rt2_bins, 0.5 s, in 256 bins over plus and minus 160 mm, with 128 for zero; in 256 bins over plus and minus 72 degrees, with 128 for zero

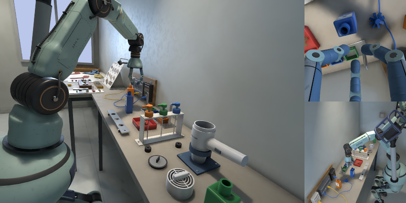R 392 309 192, 0 -1 -100, 75 66 0, 25, tips 0 -20 147, 18 10 146, -18 11 146. Base. Camera 61 -588 351, 44 85 -28, 89 -44 8

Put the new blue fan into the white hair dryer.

0 133 183 71 128 128 98 211 128 128 128 128 128 128 128 127 128 128 128 128
